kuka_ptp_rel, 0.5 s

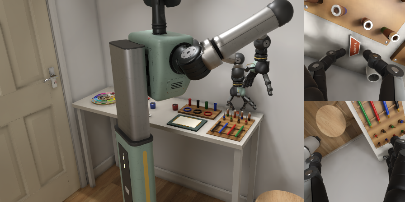R joints 125 28 -124 106 -66 24 74, 523 -157 274, 0 0 -100, 0 100 0, 126, tips 0 -75 145, 23 74 147, 0 74 147, -23 74 147. L joints 81 11 -102 55 -71 1 91, 635 93 46, 2 -4 -100, -72 69 -4, 32, tips 0 26 145, 23 -102 129, 0 -24 146, -23 -102 129. Torso joints 767. Base. Camera -577 -1132 797, 42 83 -38, 88 -47 -6

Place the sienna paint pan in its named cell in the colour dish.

L: PTP_REL {A1 -1.63, A2 -0.79, A3 -0.78, A4 -1.84, A5 1.84, A6 -0.60, A7 -1.33}
L: GRIP(24.8)
L: SET_thumb({thumb_x 0.0, thumb_y -5.7, thumb_z 0.1})
L: SET_middle({middle_x 0.0, middle_y 3.7, middle_z 0.0})
